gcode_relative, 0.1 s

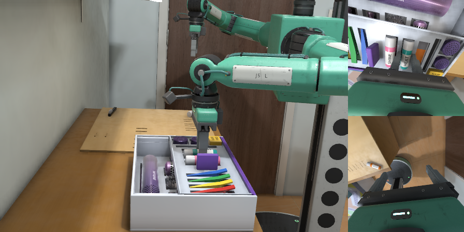R 458 -252 242, 0 0 -100, 0 -100 0, 110. L 368 583 91, 0 0 -100, 20 -98 0, 29. Base. Camera 338 1508 448, 11 -95 -28, -99 -12 5

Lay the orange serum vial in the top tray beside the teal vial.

T2 G91 G1 X-0.1 Y-0.5 Z6.4
